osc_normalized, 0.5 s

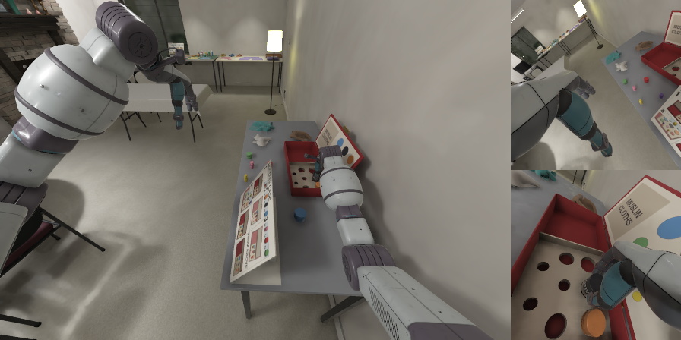R 880 -325 65, 0 0 -100, 93 -37 0, 43, tips 21 25 153, 30 88 154, 5 89 154. L 687 266 496, 0 0 -100, -100 0 0, 119, tips 21 13 152, 30 -130 154, 6 -130 154. Base. Head 3 41. Camera 132 4 741, 75 3 -66, 5 -100 0

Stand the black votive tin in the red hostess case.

[0.002, 0.001, -0.045, 0.000, 0.000, 0.000, 0.53, 0.000, 0.000, 0.000, 0.000, 0.000, 0.000, 0.000, 0.000, 0.000, 0.000, 0.000, 0.000, 0.000, 0.000, 0.000, -1.00, 0.000, 0.000, 0.000, 0.000, 0.000, 0.000, 0.000, 0.000, 0.000, 0.000, 0.000, 0.000, 0.000, 0.000]
